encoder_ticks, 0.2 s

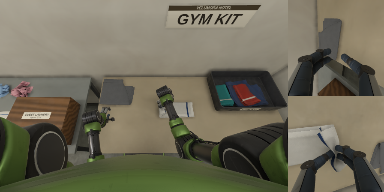R joints -15 2 82 -26 -91 -75, 454 -143 105, 0 22 -97, 0 97 22, 2, tips 0 -12 144, 12 6 146, -12 7 146. L joints 16 -28 118 4 -89 -18, 371 258 186, 67 -7 -74, -74 0 -67, 25, tips 0 21 145, 12 -20 147, -12 -20 146. Torso joints 844. Base. Head 0 64. Camera 94 0 1028, 44 0 -90, 0 -100 0
1883,2068,2983,1750,1010,1199,2,0,-12,144,12,6,146,-12,7,146,2226,1730,3389,2091,1038,1841,25,0,21,145,12,-20,147,-12,-20,146,844,0,0,2048,2047,2776

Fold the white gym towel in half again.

1936,2052,3029,1767,1011,1140,0,0,16,127,12,-18,132,-12,-15,133,2226,1730,3389,2091,1038,1841,24,0,21,145,12,-21,146,-12,-21,146,844,0,0,2048,2047,2776
